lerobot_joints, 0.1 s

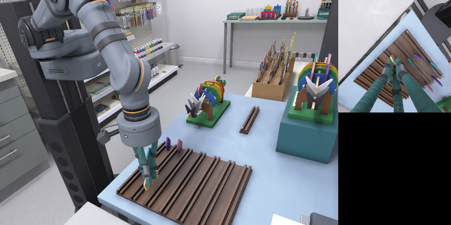R joints 85 -60 60 86 -11 39 -111, 460 -340 876, 0 0 -100, -97 25 0, 11. Torso joints 854. Base. Camera 696 -759 1342, -31 81 -49, 95 30 -9
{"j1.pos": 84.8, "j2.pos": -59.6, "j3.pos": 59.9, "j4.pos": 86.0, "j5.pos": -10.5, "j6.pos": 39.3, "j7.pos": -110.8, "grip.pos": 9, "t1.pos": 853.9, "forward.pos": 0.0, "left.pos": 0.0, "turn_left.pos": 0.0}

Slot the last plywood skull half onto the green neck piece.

{"j1.pos": 83.4, "j2.pos": -63.3, "j3.pos": 55.0, "j4.pos": 90.2, "j5.pos": -11.0, "j6.pos": 40.6, "j7.pos": -105.9, "grip.pos": 0, "t1.pos": 853.6, "forward.pos": 0.0, "left.pos": 0.1, "turn_left.pos": 0.0}
